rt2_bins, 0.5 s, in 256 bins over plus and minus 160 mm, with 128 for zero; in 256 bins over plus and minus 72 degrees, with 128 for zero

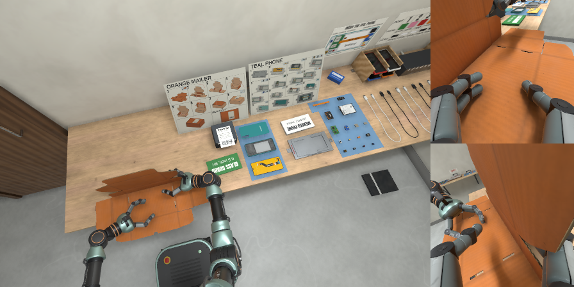R 501 -101 100, 26 89 -37, 91 -35 -20, 64, tips 0 -42 146, 12 40 147, -12 36 147. L 417 29 20, 42 -77 -48, -90 -42 -11, 66, tips 0 42 145, 12 -41 147, -12 -41 147. Base. Camera 221 -301 1094, 39 -7 -92, -24 -97 -3

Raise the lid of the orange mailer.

0 142 97 92 95 122 154 124 128 128 128 128 128 128 128 131 129 128 128 128 128 128 128 115 128 129 128 128 128 128 128 128 128 128 128 128
